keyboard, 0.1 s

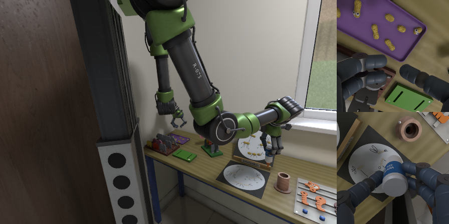R 437 416 642, 0 100 0, 7 0 -100, 22, tips 0 -19 145, 12 20 146, -12 20 146. L 43 473 1167, 1 100 0, 96 -1 -29, 16, tips 0 17 130, 12 -16 131, -12 -16 131. Base. Camera 1381, -3 27 96, 100 9 0

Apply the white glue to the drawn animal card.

R> d9 s7 x15
